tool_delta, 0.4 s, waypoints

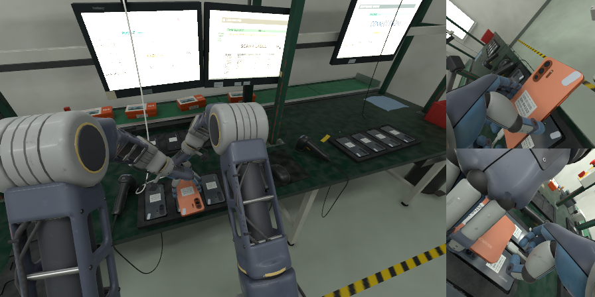R -160 570 554, 8 100 -6, -97 6 -24, 11, tips 14 23 90, 15 56 91, 5 36 62, -9 34 55. L -125 549 464, 3 100 -6, -94 1 -33, 70, tips 13 1 105, 18 -82 106, 3 -82 105, -11 -82 103. Camera 1446, 0 61 79, 100 0 0

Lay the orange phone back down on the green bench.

R493501503500504504501t500499500i500500500m500500500r500500500 L500500499500500500485t502460494i500522501m500514499r500506501
